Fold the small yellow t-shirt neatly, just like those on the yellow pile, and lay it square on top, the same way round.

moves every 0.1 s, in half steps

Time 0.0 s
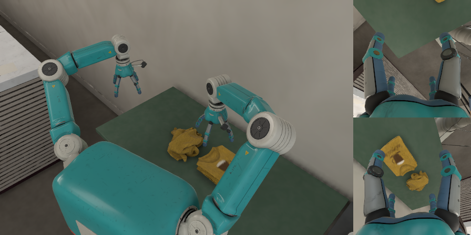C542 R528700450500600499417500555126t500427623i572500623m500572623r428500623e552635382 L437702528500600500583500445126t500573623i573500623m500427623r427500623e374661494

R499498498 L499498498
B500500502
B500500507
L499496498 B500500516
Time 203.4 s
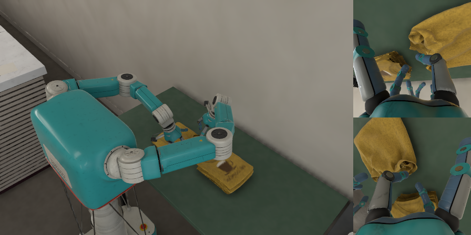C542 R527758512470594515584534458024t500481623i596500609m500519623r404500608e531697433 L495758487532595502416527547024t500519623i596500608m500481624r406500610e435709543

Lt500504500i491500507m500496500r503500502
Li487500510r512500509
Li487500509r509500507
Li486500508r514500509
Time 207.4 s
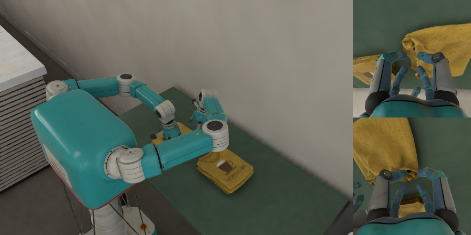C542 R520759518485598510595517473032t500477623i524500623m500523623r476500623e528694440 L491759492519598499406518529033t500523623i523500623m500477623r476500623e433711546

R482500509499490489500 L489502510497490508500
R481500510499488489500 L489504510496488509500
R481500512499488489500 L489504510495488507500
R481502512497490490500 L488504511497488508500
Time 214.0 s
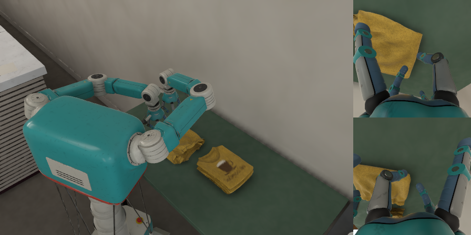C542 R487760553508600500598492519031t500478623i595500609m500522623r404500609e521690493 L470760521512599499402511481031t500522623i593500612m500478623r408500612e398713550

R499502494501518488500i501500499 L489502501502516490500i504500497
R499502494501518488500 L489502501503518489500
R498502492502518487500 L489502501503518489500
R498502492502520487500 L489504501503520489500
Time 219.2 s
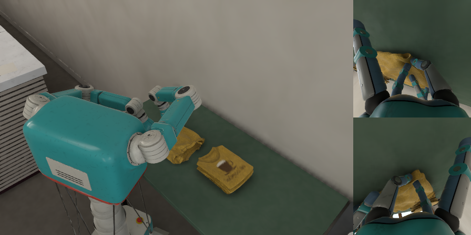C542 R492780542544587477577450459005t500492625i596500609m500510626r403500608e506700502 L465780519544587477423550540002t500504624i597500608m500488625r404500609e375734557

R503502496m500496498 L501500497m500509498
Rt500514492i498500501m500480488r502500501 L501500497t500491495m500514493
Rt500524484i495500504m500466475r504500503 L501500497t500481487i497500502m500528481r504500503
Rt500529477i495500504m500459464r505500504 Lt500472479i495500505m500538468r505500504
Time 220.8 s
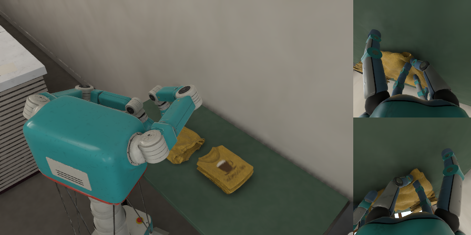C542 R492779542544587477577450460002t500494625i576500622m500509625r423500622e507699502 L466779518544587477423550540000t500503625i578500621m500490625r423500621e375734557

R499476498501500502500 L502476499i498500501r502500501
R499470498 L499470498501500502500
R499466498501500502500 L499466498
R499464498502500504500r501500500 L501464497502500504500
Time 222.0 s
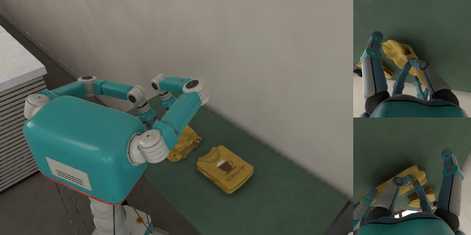C542 R493762542536591481581459458001t500494625i575500622m500509625r424500622e514688497 L466762518536591481419541542000t500503624i575500622m500490625r424500622e382721559

L499496498
hold
hold
hold
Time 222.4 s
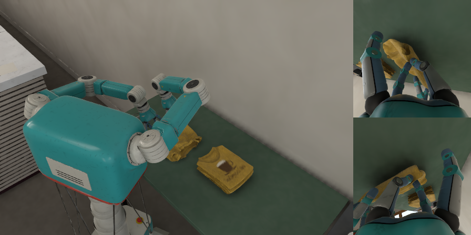C542 R493762542536591481581460457001t500494625i575500622m500509625r424500622e515688497 L466762518536591481419541542000t500503624i575500622m500490625r424500622e382721559

hold
hold
R501494497 L499494498501500502500
R501488497501500502500 L501490497
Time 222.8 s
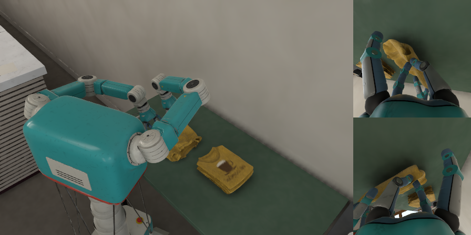C542 R493761542536591481581459457001t500494625i575500622m500509625r424500622e515688497 L466762518536591481419540542000t500503624i575500622m500490625r424500622e383721559

R501484497502500504500 L501484497502500504500
R501482497502500504500 L501480497
R501478497502500504500 L501478497504500503500
R502474495503500505500 L502476495505500504500
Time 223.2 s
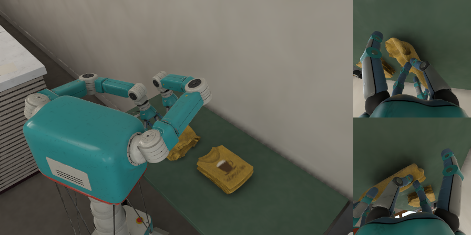C542 R493757541533593482582463457001t500494625i575500622m500509625r424500622e516686495 L467758518533593483418537543000t500503624i575500622m500490625r424500622e384718559

R503470494503500505500 L502472495504500507500
R503468494503500505500 L502468495504500507500e517466498
R502466495504500507500 L502466495504500507500
R502464495505500509500e512476485 L502464495504500507500
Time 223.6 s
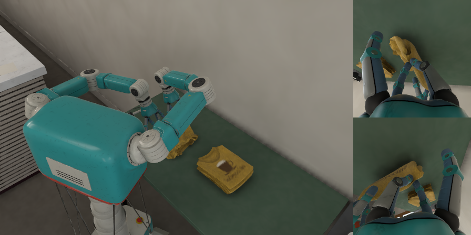C542 R494751540528595485584468456001t500494625i575500622m500509625r424500622e520682492 L467751517528595485416532544000t500503624i575500622m500490625r424500622e388711558

R503462496505500509500 L503462494504500507500
R501460497505500506500 L503460496505500509500
R501458497505500509500 L501458497505500509500
R503456496505500509500 L500456496505500509500
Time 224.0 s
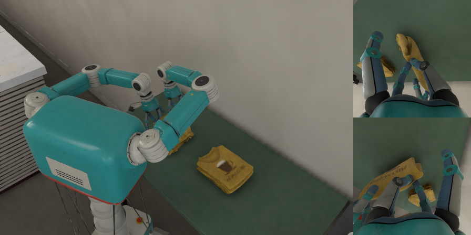C542 R494743540522597488586475455001t500494625i575500622m500509625r424500622e523677488 L468743517522597488414525545000t500503625i575500622m500490625r424500622e392704556

R502456495505500509500 L501456497505500509500
R500454496505500509500 L499456498505500509500
R499454498505500509500 L499456498505500509500
R499454498505500509500 L499456498505500509500
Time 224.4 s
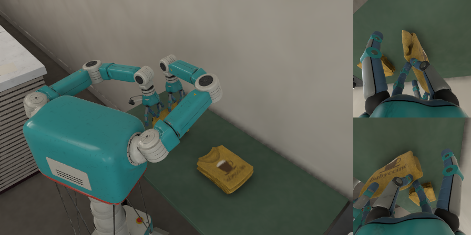C542 R494733540515598492587483454001t500494625i575500622m500508625r424500622e525674484 L468734517515598492413517546000t500503625i575500622m500490625r424500622e396697554

R501456497504500507500 L500456496505502509500
R501456497504502507500 L501456497504500507500
R499458498504500507500 L499458498504500507500
R499458498504500507500 L499460498504500507500
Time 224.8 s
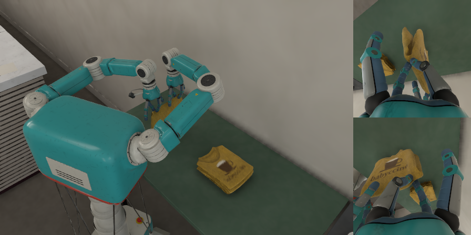C542 R494725540510599495588489454001t500494625i575500622m500508625r424500622e527671481 L467725517510599495412511546000t500503625i575500622m500490625r424500622e399690550

R501460497503500505500 L499462498
R501464497 L499464498502500504500
R499466498501500502500 L499464498
R499468498 L499468498
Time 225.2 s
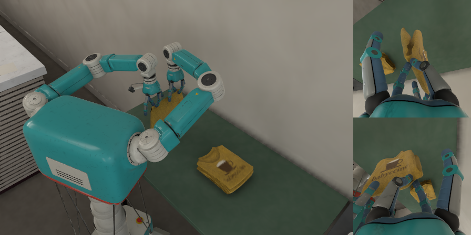C542 R494717540508600496588491453001t500494625i575500622m500508625r424500622e527668479 L468717516507600495412509546000t500503625i575500622m500490625r424500622e401685548

R499470498501500502500 L499472498503500501500e499476494
R499472498 L499474498e498468492
R499476498501500502500e497488495 L498476496501500502500e499472494
R499480498 L499480498e499476494
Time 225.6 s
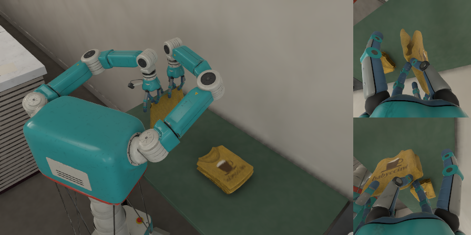C542 R494712540506600497588493453001t500494625i575500622m500508625r424500622e526666478 L468712516506600497412507546000t500503625i575500622m500490625r424500622e401679547

R499484498 L499484498
R499488498 L499488498
hold
hold
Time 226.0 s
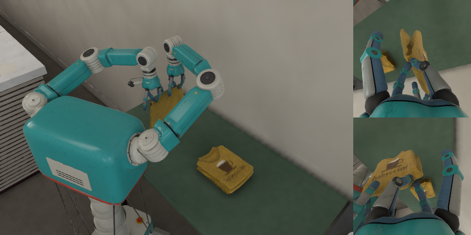C542 R494711540506600496588493454001t500494625i575500622m500508625r424500622e525665478 L468711516506600496412507546000t500503625i575500622m500490625r424500622e400677546

hold
hold
hold
hold
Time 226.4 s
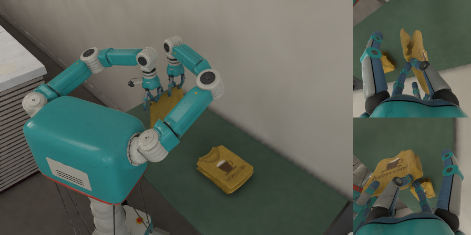C542 R494711540506600496588493454001t500494625i575500622m500508625r424500622e525665478 L468711516506600497412507546000t500503625i575500622m500490625r424500622e400677546

hold
hold
hold
Le497488499
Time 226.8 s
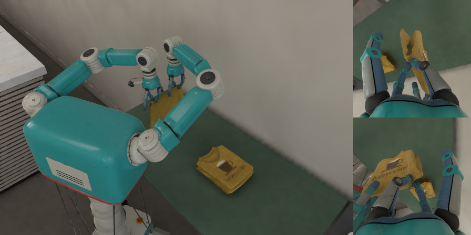C542 R494711540506600496588493454001t500494625i575500622m500508625r424500622e525665478 L468711516506600496412507546000t500503625i575500622m500490625r424500622e400677546

Le491464496
Le485444490
Le485442485
Le485442481
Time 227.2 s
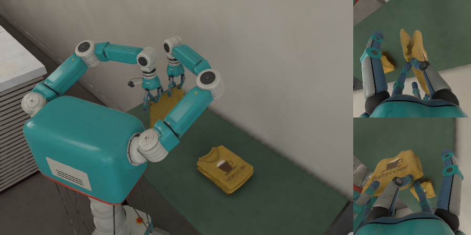C542 R494711540506600496588493454001t500494625i575500622m500508625r424500622e526665478 L468711517506600497412507546000t500503625i575500622m500490625r424500622e397667544

Le488446477
Le491452475
R499492498503500501500 L499492498501500502500
R500486500505500504500 L501486502
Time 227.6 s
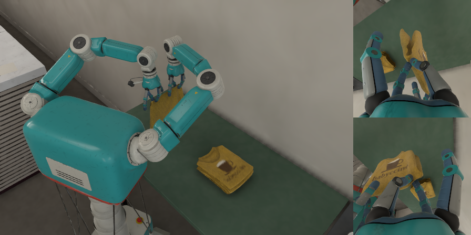C542 R494710540506600498588494453001t500494625i575500622m500508625r424500622e526665478 L468710517505600497412506546000t500503625i575500622m500490625r424500622e395657539

R504480503504500507500 L504482503502500504500
R505478504504500507500 L505478504503500505500
R505476504504500507500 L505476506505502504500
R505474504504500507500 L504476507505500504500e510490481
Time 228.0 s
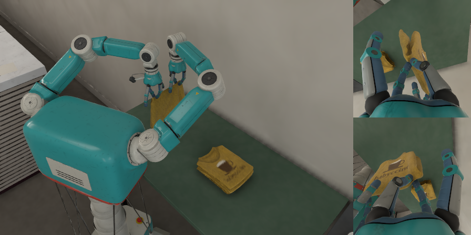C542 R495706541500600500588500453001t500493625i575500622m500508625r424500622e526664477 L469706518502600499412503547000t500503625i575500622m500490625r424500622e397656537

R505478504504500507500 L502478504503500505500e508486480
R503484501503500505500 L501484502502500504500e507488483
R500490500m500462466 L500490500e504494491
Le503498496
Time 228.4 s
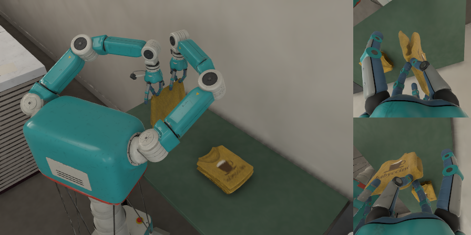C542 R496703542497600502588503453001t500493625i575500622m500508625r424500622e527664476 L469703519500600500412500547000t500503625i575500622m500490625r424500622e398654534

L499496498500500500500
R499496498 L499498498
hold
B499500503
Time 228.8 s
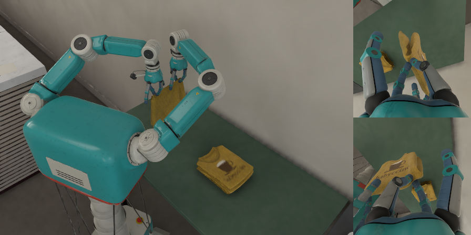C542 R496703542497600502588503453001t500493625i575500622m500508625r424500622e527664476 L469703519500600500411500547000t500503625i575500622m500490625r424500622e398654533

B498500511
B496500524
B493500536
R496496497 L497496499 B491502546
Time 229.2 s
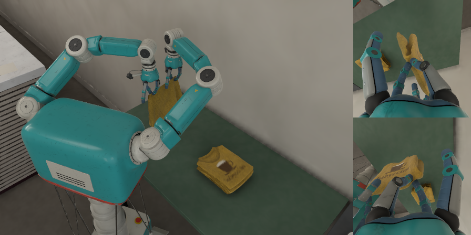C542 R489703546497600501592503460001t500493625i575500622m500508625r424500622e525664482 L464703521500600500408500540000t500503625i575500622m500490625r424500622e393654531

B490503555
R499498503 L498498501 B489504564
B488505573
R497498499 B486507581
